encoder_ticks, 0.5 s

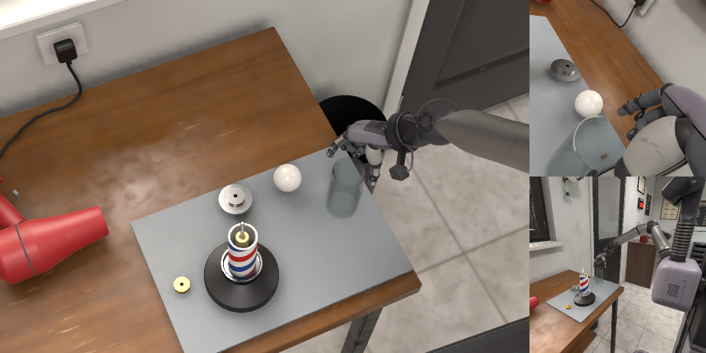R joints 148 30 12 98 -2 -26 -29, 546 -145 145, -10 24 -97, 92 39 0, 51, tips 13 -4 104, 12 82 105, 6 37 62, -8 34 55. Torso joints 682. Base. Camera 12 345 1367, 42 -25 -87, -47 -88 3
3728,2391,2188,3160,2026,1751,1716,51,13,-4,104,12,82,105,6,37,62,-8,34,55,682,0,0,2048

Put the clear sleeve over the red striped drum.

3699,2399,2195,3165,2023,1779,1705,36,13,7,104,12,75,105,6,37,62,-8,33,56,682,0,0,2048
